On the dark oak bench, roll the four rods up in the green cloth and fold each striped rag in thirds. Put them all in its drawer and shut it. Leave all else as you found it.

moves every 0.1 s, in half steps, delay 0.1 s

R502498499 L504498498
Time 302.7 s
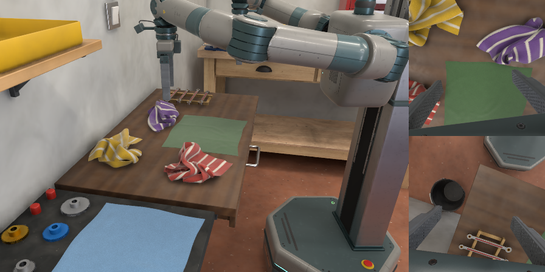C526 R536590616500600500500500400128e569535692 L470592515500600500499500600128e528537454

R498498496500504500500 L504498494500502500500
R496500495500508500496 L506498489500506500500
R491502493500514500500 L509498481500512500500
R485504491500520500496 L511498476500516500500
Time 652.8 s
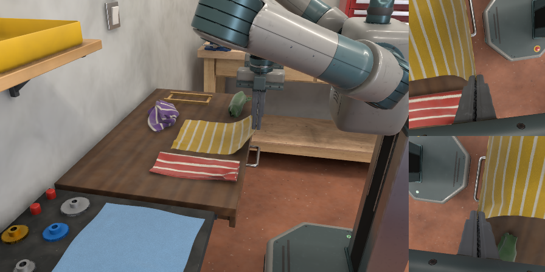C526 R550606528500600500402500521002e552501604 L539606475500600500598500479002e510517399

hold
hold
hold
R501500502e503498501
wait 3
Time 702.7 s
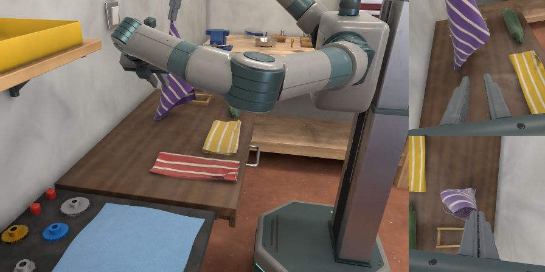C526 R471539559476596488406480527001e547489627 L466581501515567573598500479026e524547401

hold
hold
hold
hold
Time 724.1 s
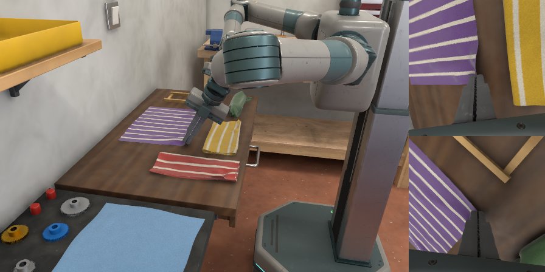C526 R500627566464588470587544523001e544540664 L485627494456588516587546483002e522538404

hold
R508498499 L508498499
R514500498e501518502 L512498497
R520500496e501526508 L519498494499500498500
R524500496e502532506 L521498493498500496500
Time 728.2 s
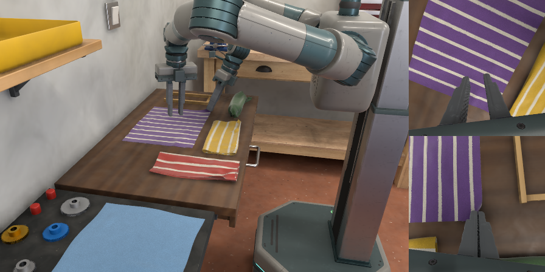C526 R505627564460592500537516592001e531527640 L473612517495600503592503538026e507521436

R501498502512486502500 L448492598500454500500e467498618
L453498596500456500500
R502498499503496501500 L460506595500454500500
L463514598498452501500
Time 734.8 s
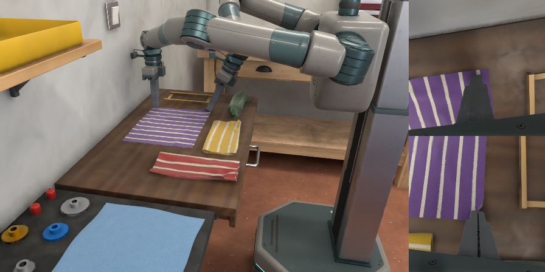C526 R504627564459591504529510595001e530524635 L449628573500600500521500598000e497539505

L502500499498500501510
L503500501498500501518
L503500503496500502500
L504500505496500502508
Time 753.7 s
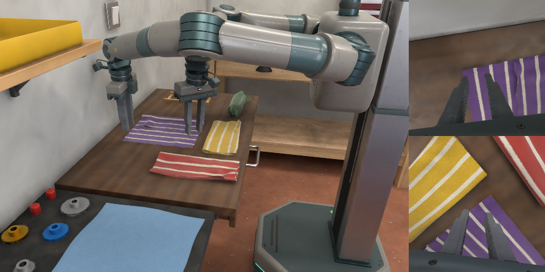C526 R490621498495600508418500442030e519543573 L435621506501600508521492597030e499534447

R491510484501438491500 L501510491497500499500
R491510484501440491500 L501510491
R491510484501444491500 L503510492
R492510486499448492500 L504510494e498504505
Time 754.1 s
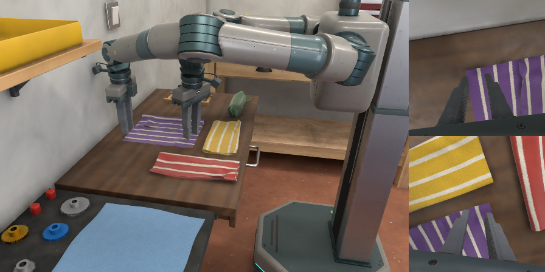C526 R488623495498600507443504418030e520546570 L435623504501600507521493598030e498536447

R493508488500452494500 L504508494
R494508490500456494500 L502506495
R495508489500460494500 L503506497
R496506491498466496500 L502506495
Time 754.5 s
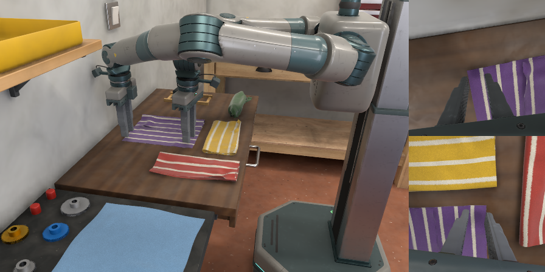C526 R487625493500600506464506407030e520548567 L435625503501600507521493598030e499535447

R497504493498474496500
R499500498499484498500
hold
R503498501
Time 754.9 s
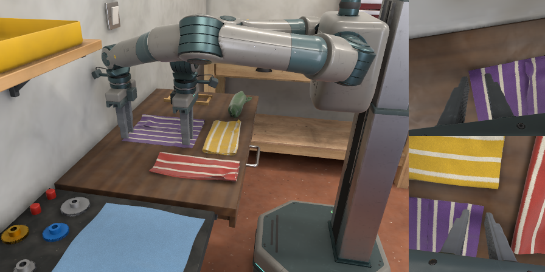C526 R486626492502600506478506403030e521550565 L435626503501600507521493598030e499536447

hold
hold
R503504501 L503504501
R503510501 L504512498
R503518501 L504518498
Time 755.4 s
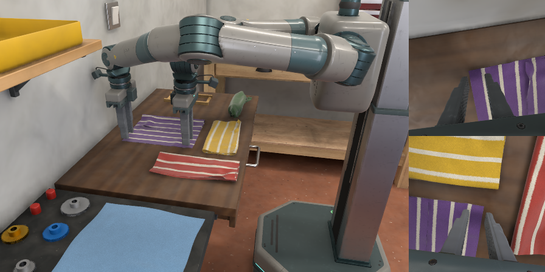C526 R486626492502600506479506402030e521550565 L435626503501600506521493598030e499536447

R503522501e500532496 L502522499e499514503
R502522499e500536496 L502520499e493516509
R501518502e501534497 L501516502e492516512
R501510502 L503508501e494516507
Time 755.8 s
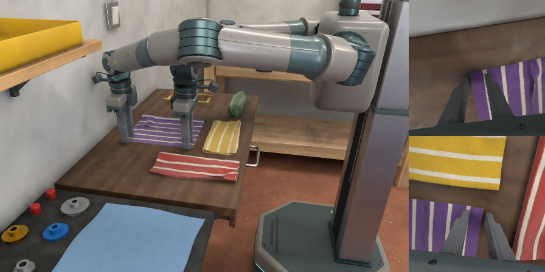C526 R486630491502600506479506403030e521554565 L435630502501600506521493598030e498538447

R503504501500500500496 L503504501498500501496
R503502503 L503502501
R502502504500500500497 L503502503500500500496
R502502506 L504502505
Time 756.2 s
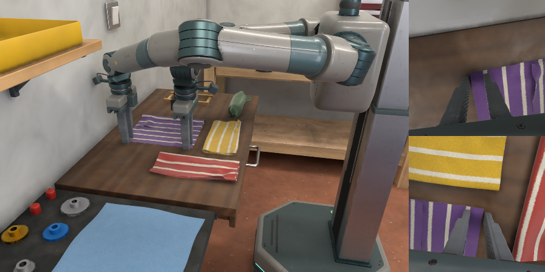C526 R486631491501600506479506402023e521556565 L435631502501600506521494598022e498538447

R503502507500500500496 L504502509500500500496
R504502509 L505502511
R505502511500500500496 L505502511502500499496
R505502511 L505502511502500499500
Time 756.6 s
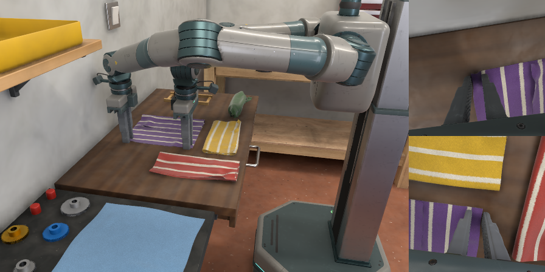C526 R486631492501600505479506402016e520556566 L435631503501600505521494598015e498538448

R503502512 L506502508
hold
hold
hold
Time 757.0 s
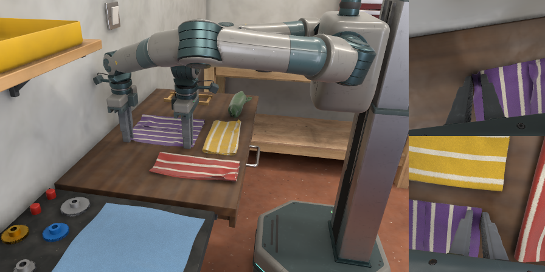C526 R486631493501600505479505402016e520556567 L435631503501600506521494598015e498539448

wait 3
R502502504498500501500
R502502504496500502495 L502502506500500500496
R502502506
R502502506498500501497 L502500506500500500497
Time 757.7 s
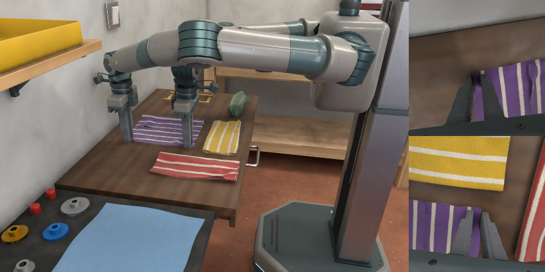C526 R486631493501600504479504402013e520556569 L435631504501600506521494598011e498539448

R502502506 L504500505
R502502506500500500496 L504500505500500500497
R503502507 L505500507
R505502507500500500495 L504500509
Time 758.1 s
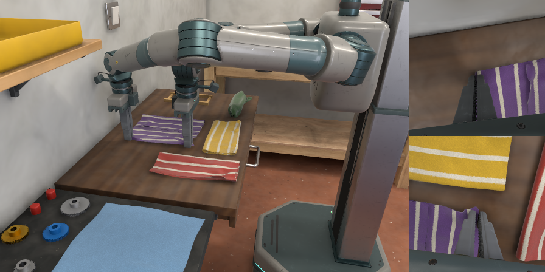C526 R486631494501600504479504402004e519556569 L435631504501600506521494598003e498539448

R503502507
L503500507
R504502505
hold
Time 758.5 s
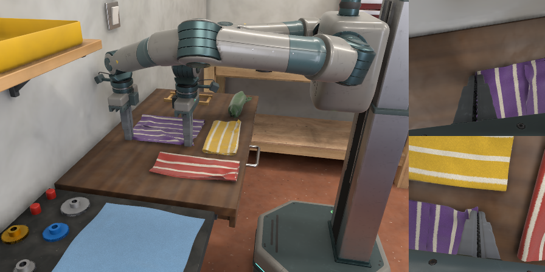C526 R487631494501600504479504402002e519556570 L435631505501600506521494598003e497539449

hold
hold
R503498503498500501500 L503496503
R504494505 L503492503498500501500
R503488507496500502500 L504488505494500500500
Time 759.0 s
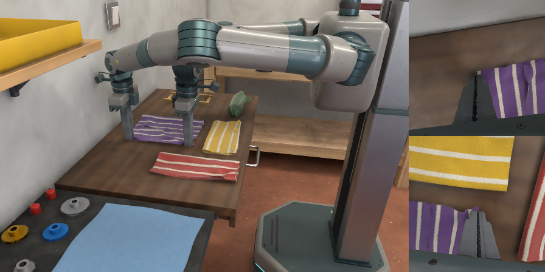C526 R487631494500600503479503402002e519556570 L436631505501600506521494598003e497538449

R503482507496500500500 L502482506492500501500
R503480507494500500500 L502480506492500501500
R504482505 L502482506493500503500
R503488503
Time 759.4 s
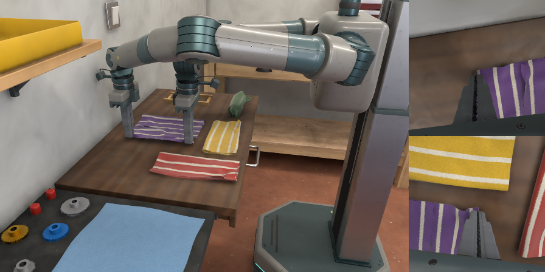C526 R487628495500600501478501402002e518555573 L436628506501600502521498598003e497537451

L503492503
hold
hold
hold
R503492507 L502492506
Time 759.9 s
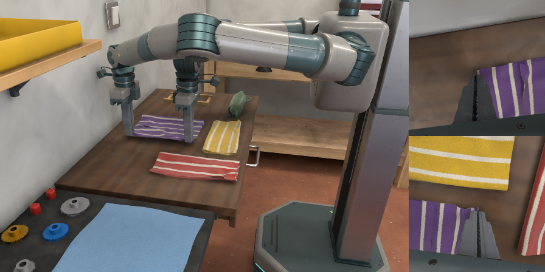C526 R487627495500600500478500402002e518554574 L436627506500600500521500598003e497536452

R505486511498500501500 L505486511498500501500
R505478517 L505480517
R507474521496500502500 L507474521496500502500
R508468525496500500500 L508470525e498482527
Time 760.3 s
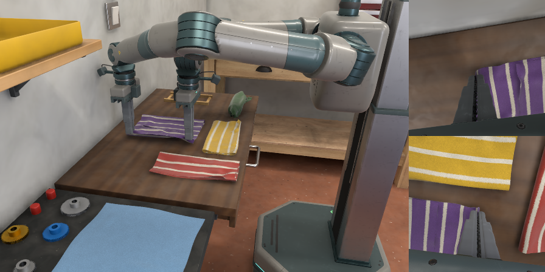C526 R487625497500600499479499402002e518553576 L436626508500600499521501598003e497535453

R509464527496500500500 L509464527496500502500
R509462531496500500500 L509462531494500502500
R510460535496500500500 L510462535494500502500
R511462537494500500500 L510462535494500502500
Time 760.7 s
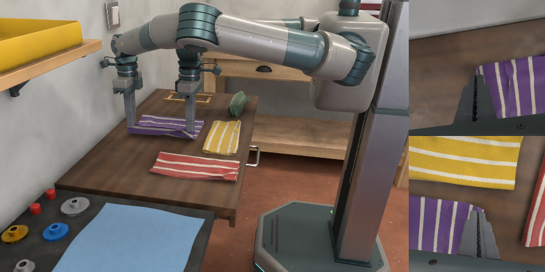C526 R488619502499600497479496402002e517550585 L437619513499600497521504598003e497530458

R511462537 L509464537494500502500
R512466538494500500500 L511468537494500502500
R510470539494500500500 L510472539493500503500
R510478539492500501500 L510478539493500503500
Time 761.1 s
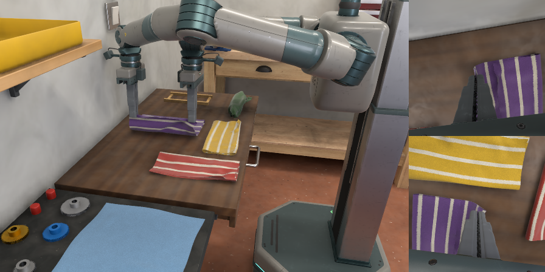C526 R490614508499600493479493403002e517547592 L438615518498600494521506598003e497527462

R511484541492500501500 L510482539493500503500
R512490543492500501500 L511490541491500504500
R512494543490500502500 L511494541490500502500e497496560
R512500543488500503500 L511500541488500503500
